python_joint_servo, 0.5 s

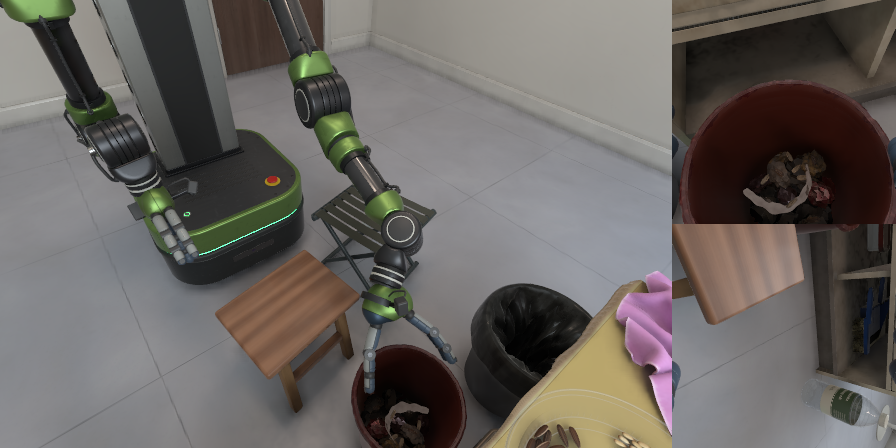R joints -4 -19 136 4 -110 4, 435 -186 395, 74 7 -67, 67 -3 74, 126, tips 0 -75 146, 12 74 147, -12 74 147. L joints -6 41 34 62 -52 22, 833 46 322, 81 -19 -56, -31 -94 -13, 126, tips 0 75 146, 12 -74 147, -12 -74 146. Torso joints 96. Camera 945 -202 908, -57 42 -71, 58 81 2
right.servo_j([-0.069, -0.323, 2.382, 0.069, -1.914, 0.068])
right.gripper.move(0.126)
right.move_thumb(0.000, -0.075, 0.146)
right.move_index(0.012, 0.074, 0.147)
right.move_middle(-0.012, 0.074, 0.147)
left.servo_j([-0.113, 0.718, 0.595, 1.086, -0.904, 0.390])
left.gripper.move(0.126)
left.move_thumb(0.000, 0.075, 0.146)
left.move_index(0.012, -0.074, 0.147)
left.move_middle(-0.012, -0.074, 0.146)
torso.move(0.096)

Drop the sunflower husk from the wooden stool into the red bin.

left.servo_j([-0.105, 0.496, 1.164, 0.900, -1.105, 0.731])
left.move_thumb(0.000, 0.075, 0.145)
left.move_index(0.012, -0.073, 0.147)
left.move_middle(-0.012, -0.073, 0.147)
